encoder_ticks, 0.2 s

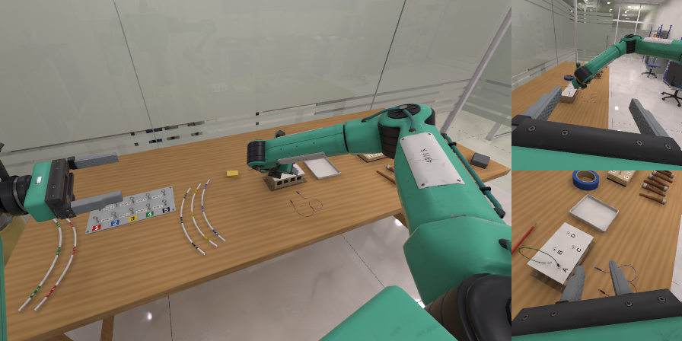R joints 94 49 -117 90 -128 93 106, 650 -493 128, 13 -73 -67, -87 -41 27, 40. L joints 40 10 -12 103 97 -82 134, 577 22 366, -5 -100 -7, -99 6 -10, 110. Torso joints 650. Camera 131 -45 654, 68 -40 -61, -50 -86 0
3116,2608,719,3073,596,3111,3250,40,2499,2157,1916,3215,3147,1119,3576,110,650

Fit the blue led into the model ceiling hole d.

3131,2663,744,3084,663,3059,3138,40,2499,2157,1916,3215,3147,1119,3576,110,650
